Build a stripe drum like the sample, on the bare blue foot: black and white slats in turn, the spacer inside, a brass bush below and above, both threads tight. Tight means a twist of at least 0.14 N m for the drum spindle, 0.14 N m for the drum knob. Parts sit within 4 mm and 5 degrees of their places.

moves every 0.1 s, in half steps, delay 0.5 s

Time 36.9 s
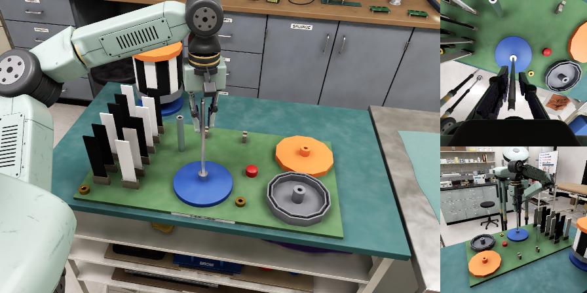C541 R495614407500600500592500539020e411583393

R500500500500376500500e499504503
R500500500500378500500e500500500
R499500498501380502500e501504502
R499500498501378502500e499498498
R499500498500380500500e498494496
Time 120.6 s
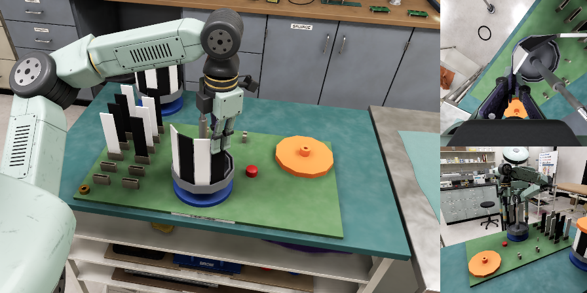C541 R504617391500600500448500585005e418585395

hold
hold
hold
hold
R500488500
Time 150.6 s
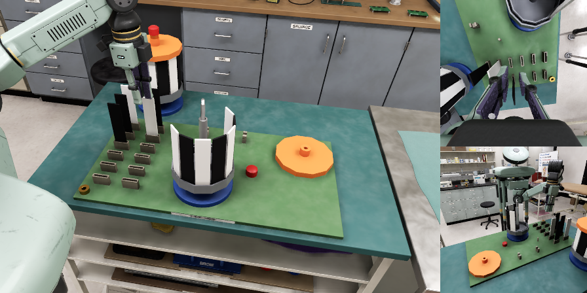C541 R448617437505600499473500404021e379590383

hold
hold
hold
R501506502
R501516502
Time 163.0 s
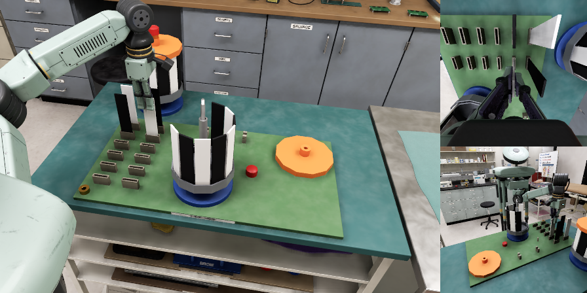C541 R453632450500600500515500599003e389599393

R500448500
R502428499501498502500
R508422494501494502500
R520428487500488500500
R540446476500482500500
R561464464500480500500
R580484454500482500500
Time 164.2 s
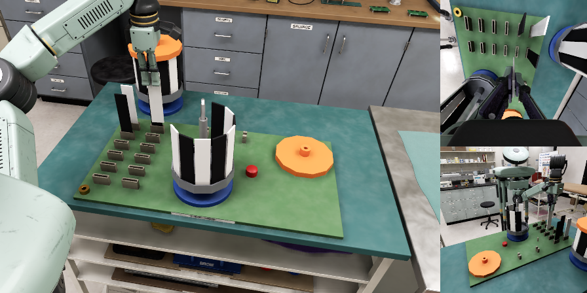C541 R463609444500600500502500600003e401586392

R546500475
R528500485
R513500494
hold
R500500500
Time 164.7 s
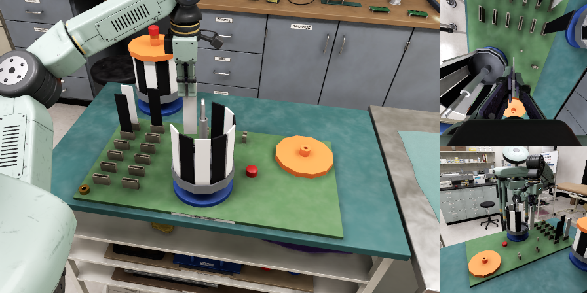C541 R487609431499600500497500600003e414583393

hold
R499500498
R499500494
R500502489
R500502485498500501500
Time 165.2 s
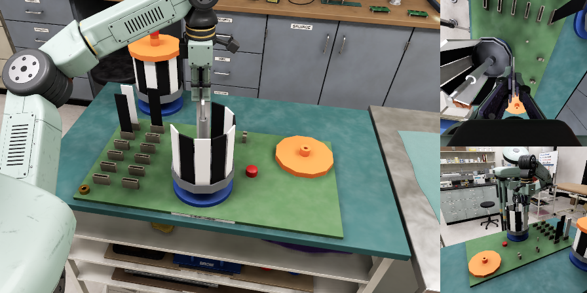C541 R493609428500600500497500600003e416583394

R500502485
R500504491
R501508497
R500516500
R500524500
R500526500
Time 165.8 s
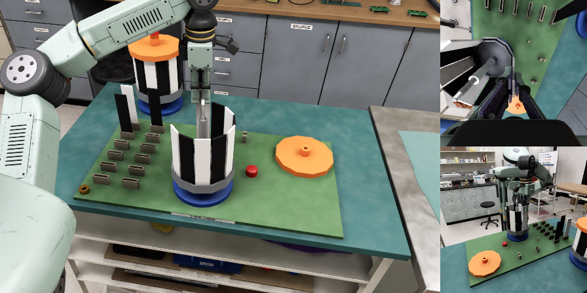C541 R492610425500600499497501600003e415583393

R500524500
R500520500
R500512500
R500506500
hold
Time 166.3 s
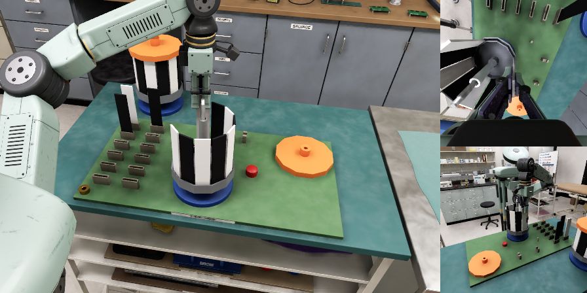C541 R493614425500600499497501600003e414585394

hold
hold
R500500500500500500512
hold
hold
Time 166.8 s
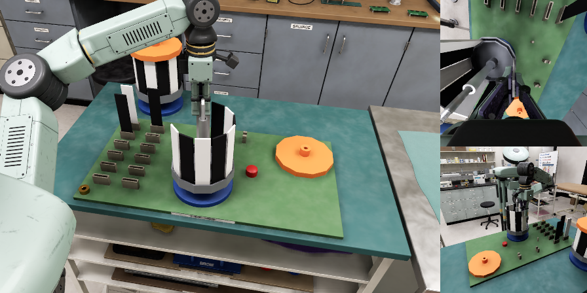C541 R493617425500600499497501600003e413586395

hold
hold
hold
hold
hold
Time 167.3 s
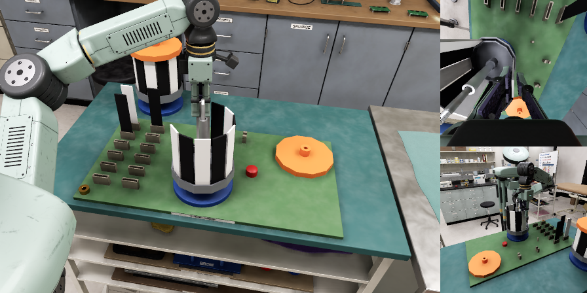C541 R493617425500600499497501600018e413586395

R500490500
R500476500
R495456502500500496500
R485446506500502489500
R465454515500502476500
R445472524500502465503
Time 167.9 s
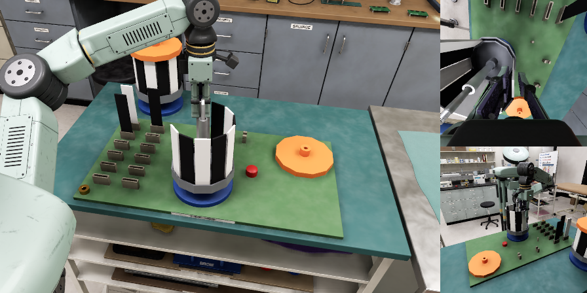C541 R493617425500600499497501600018e413586395

R424498536500502465500
R408514545500506471500
R403524547500508491500
R401530548501510506500
R404532549501510517500
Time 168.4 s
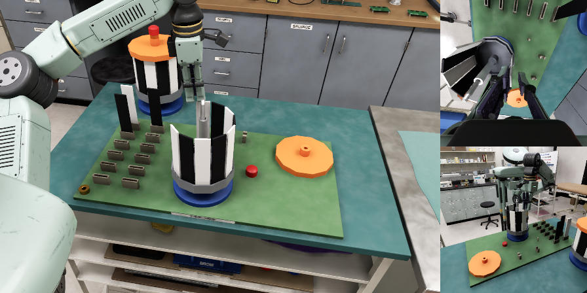C541 R486606427516599499498501600019e404586393

R402534550502510523500
R404532549502510525500
R407532546502510525500
R417528541503510521500
R434522534504508518500
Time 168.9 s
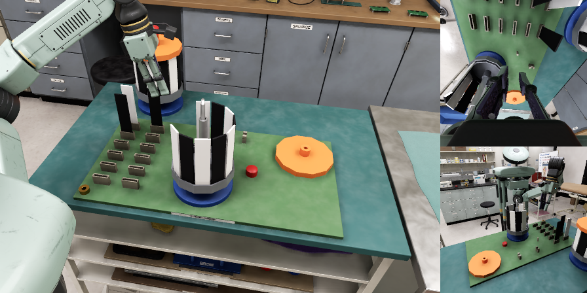C541 R461612440522597499505500600021e386595391

R454514525502504514500
R472508515501502508500
R488504507502502504500
R496502502
hold
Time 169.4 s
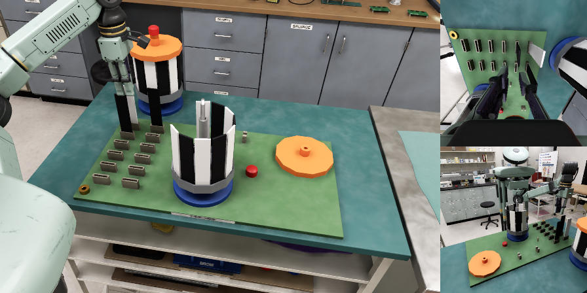C541 R438620451504600499514500599021e383596389

hold
R500506500
R500514500
R500528500
R503536501e489504496
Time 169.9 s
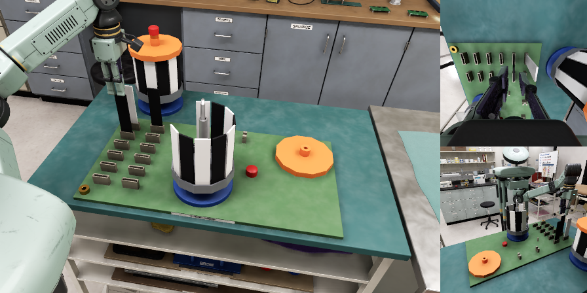C541 R435621453500600500516500599021e382596389

R503540501e489494490
R500534500e490496493
R500524500500498500500
R500514500
R500508500
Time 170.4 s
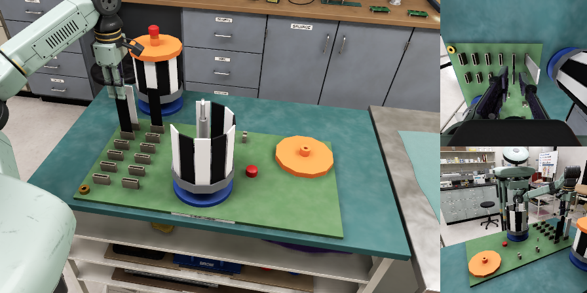C541 R435626453500600500516500599021e381598389

hold
R500500500
R500500500500500500479
hold
hold
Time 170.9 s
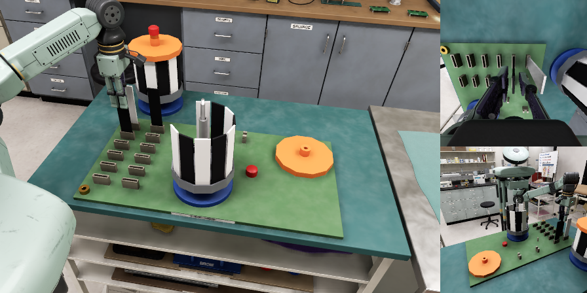C541 R435632453500600500515500599021e379598388

hold
hold
hold
hold
hold
R500488500
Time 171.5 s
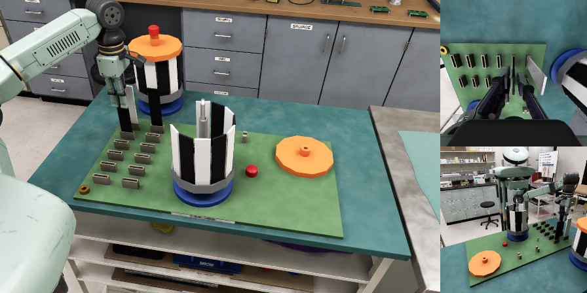C541 R435632453500600500515500599006e379598388

R500472500
R502446499
R504428498500502500500
R508418492500510500500
R517426484501520502500
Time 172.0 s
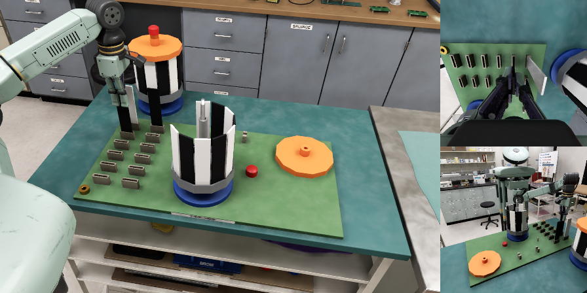C541 R435631453500600500515500599003e379598388

R535446469501540502500
R550466456500560500500
R563484446498578501500
R570496445498590501500
R572500451498598501500e522506514
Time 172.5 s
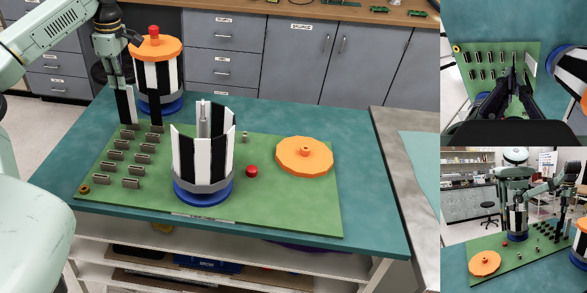C541 R437614452500600500522500598003e385590387

R568502461499600498500e526504515
R564502467499598498500e529502516
R564502472497598499500e533502516
R564500472500600500500e538500516
R564500472500600500500e540502515
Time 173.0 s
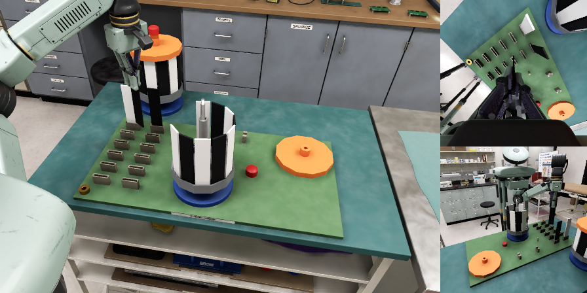C541 R453609439499600501581500559003e390589389

R560500473499596498500e539502513
R559500474499594498500e541502514
R554500478500584500500e538502512
R542500481500566500500e530500509
R529500487499546498500e519500504
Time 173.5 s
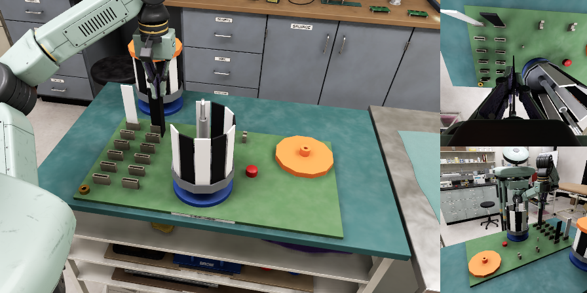C541 R470609431500600501596501472003e399590393

R518500492499528498500
R507500497500512500500
R502500499500504500500
hold
hold
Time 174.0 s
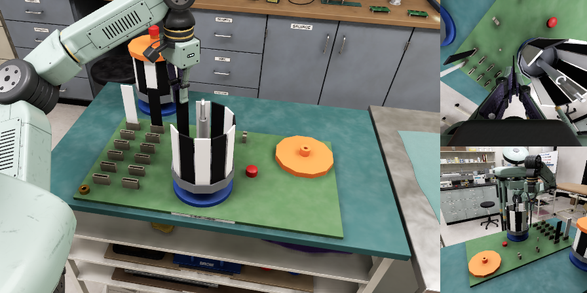C541 R482609425500600500558500418003e407590396

R502502495
R506502489
R510502487
R508502488
R505504491
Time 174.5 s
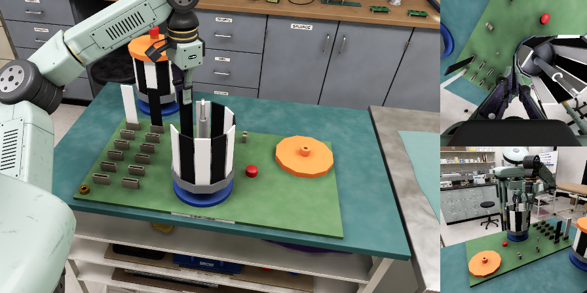C541 R483609425500600500553500415003e408590396

R501508497
R500516500
R500524500
R500526500
R500524500
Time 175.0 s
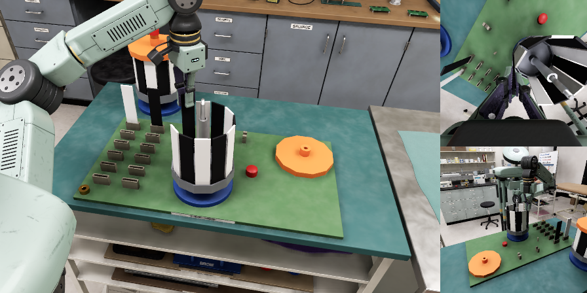C541 R485610422500600500553500415003e409590396

R500518500
R500512500
R500506500
hold
hold
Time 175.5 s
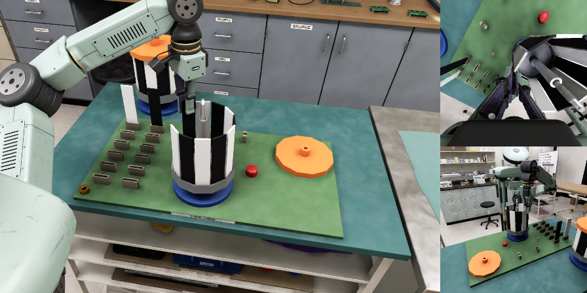C541 R485616422500600500553500415003e407593397

hold
R500500500500500500512
hold
hold
hold
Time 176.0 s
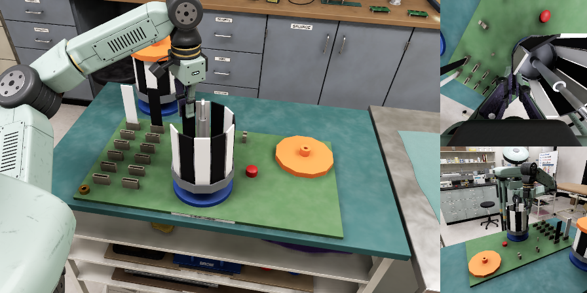C541 R485617422500600500553500415003e406594398

hold
hold
hold
hold
R500488500
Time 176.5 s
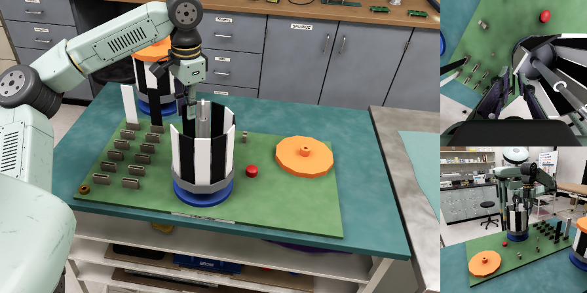C541 R485617422500600500553500415018e406594398

R500474500
R495454504503494497500
R485442511505486496500
R464446527509466490500
R448464541513444485503
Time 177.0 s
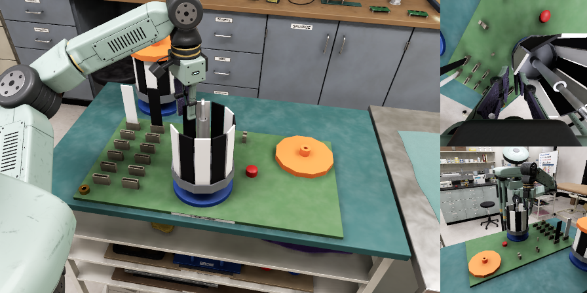C541 R485617422500600500553500415018e407593397

R434488553514424487503
R428506560512410493500
R427520563505402498500e459482472
R433526560498402501500
R436528559492402501500
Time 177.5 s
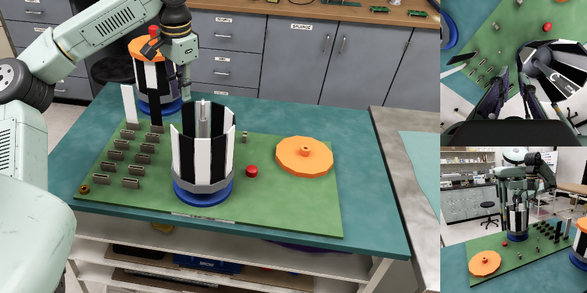C541 R478605427507600507572500430018e401588393

R435530560491398500500
R434532558490398498500
R437532556492400497500
R438532558493400494500
R440530557495402493500
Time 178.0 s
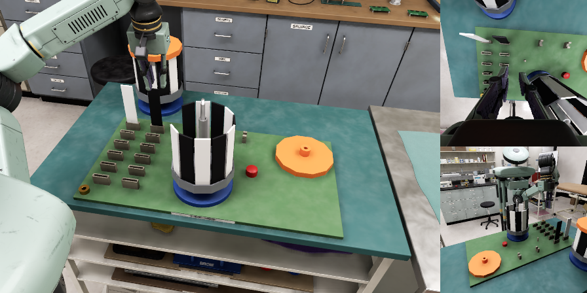C541 R460609443499599513600500509021e393584388

R449526549498416495500
R457520541499430494500
R471514528500452496500
R483508516499472498500
R494504507500486500500
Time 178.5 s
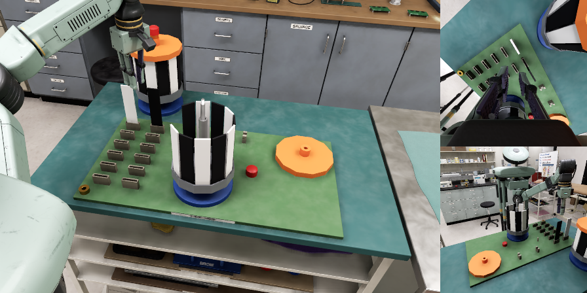C541 R443617458497600501553501585021e394587390

hold
hold
hold
R500506500
R500514500
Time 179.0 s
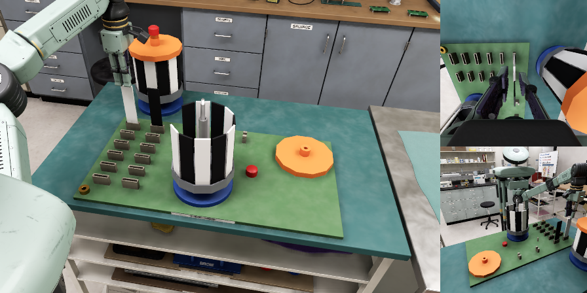C541 R437621465500600499515501599021e394589391

R500528500
R501538502502502499500
R501540502
R500532500
R500524500
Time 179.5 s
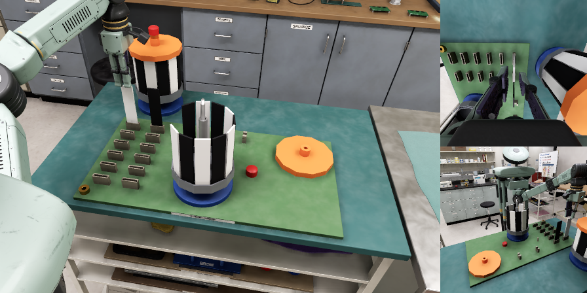C541 R436622465500600500515500599021e393589391

R500514500
R500506500
hold
hold
R500500500500500500479
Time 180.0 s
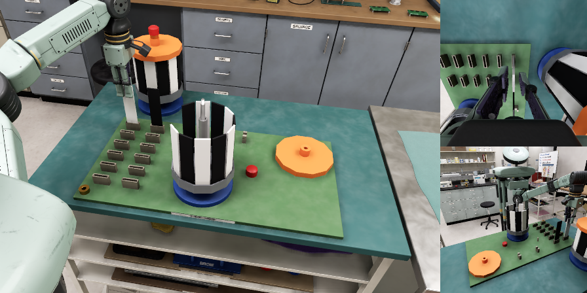C541 R436631465500600500516500599021e389593391

hold
hold
hold
hold
hold
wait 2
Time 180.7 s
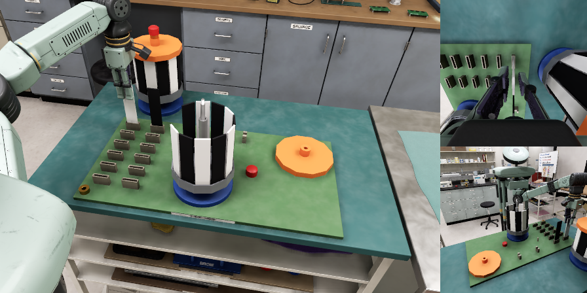C541 R436632465500600500516500599013e389593391

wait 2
R500486500
R500468500
R502442499
R503424497501502502500
R508418488501512502500
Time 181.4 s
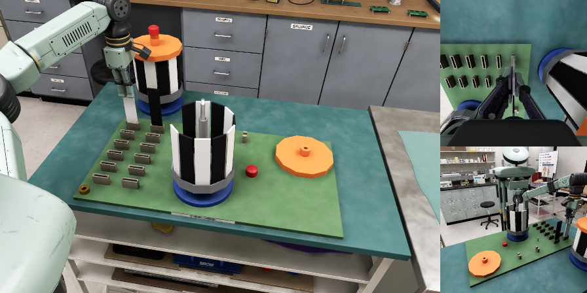C541 R436632465500600500516500599003e389593391

R515428476500526500500
R531448456500550500500
R543470435500572500500
R557488420500590500500
R564498413497598499500
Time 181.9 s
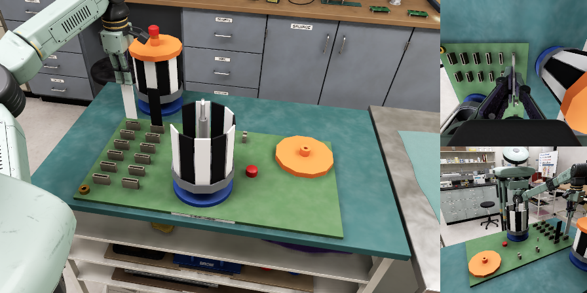C541 R437617464500600501519499598003e395587390

R574502406496606500500e491504500
R579502406498606501500
R581502407498606501500
R580502410498604501500
R573502422497592499500
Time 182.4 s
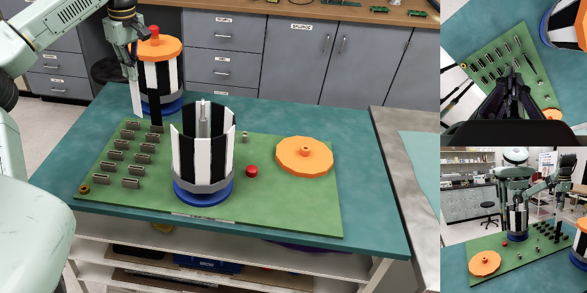C541 R449609447500600501576499565003e391584387

R560502434497576499500
R540502456498552501500
R525502473498532501500
R512500488497514499500
R505500496
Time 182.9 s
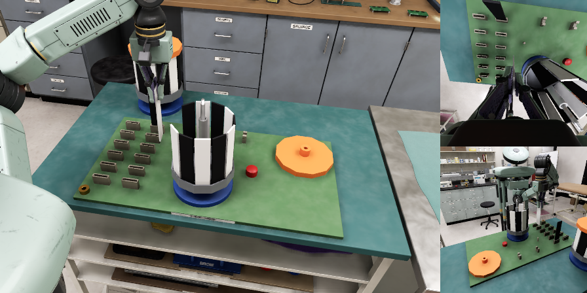C541 R470609424500600501598500478003e395587391

hold
R500500500500500500500
R500500500
R505500498
R513502494
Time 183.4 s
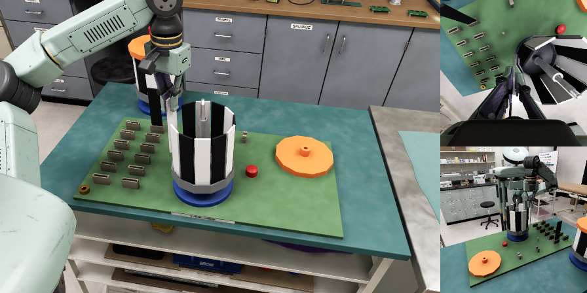C541 R476609417500600500588500453003e399589393

R515502494
R515502494
R509504496
R504508498
R500516500
R498524501
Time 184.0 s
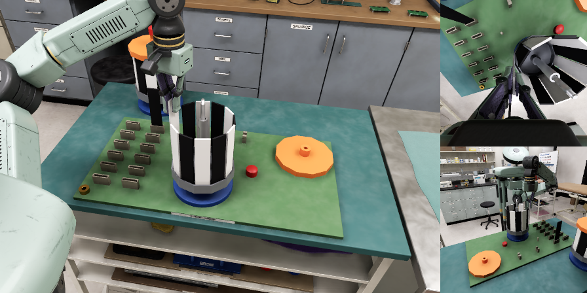C541 R478610416500600500588500453003e400589393

R498526501
R500524500
R500518500
R500512500
R500506500
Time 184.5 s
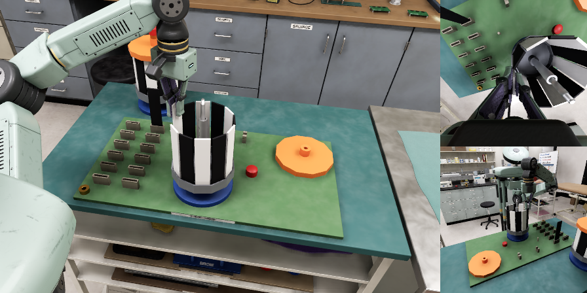C541 R479613415500600500588500453003e400590394

hold
hold
hold
R500500500500500500512
hold
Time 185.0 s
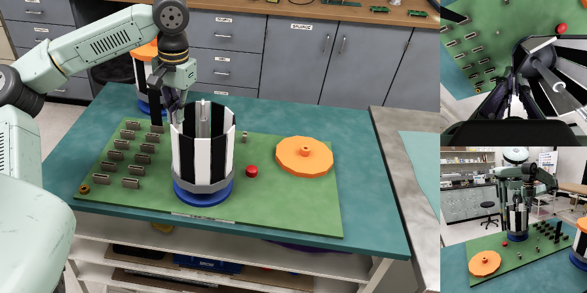C541 R479617415500600500588500453003e399592395

hold
hold
hold
hold
hold
hold
